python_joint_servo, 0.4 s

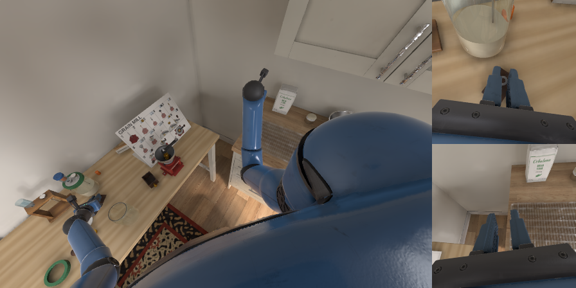R joints 25 25 120 -19 -96 -166, 565 -537 414, 49 -59 -64, -76 -65 0, 23. L joints 29 18 56 44 -37 122, 647 406 44, 76 -4 -65, -5 -100 0, 14. Torso joints 814. Base. Camera 111 -63 893, 51 -28 -82, -49 -87 -1
right.servo_j([0.438, 0.436, 2.095, -0.337, -1.681, -2.905])
right.gripper.move(0.023)
left.servo_j([0.506, 0.315, 0.979, 0.760, -0.646, 2.123])
left.gripper.move(0.014)
torso.move(0.814)
base.move(0.000, 0.000, 0.000)

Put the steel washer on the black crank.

right.servo_j([0.437, 0.436, 2.093, -0.337, -1.680, -2.904])
left.servo_j([0.426, 0.232, 1.309, 0.653, -0.916, 2.245])
left.gripper.move(0.000)
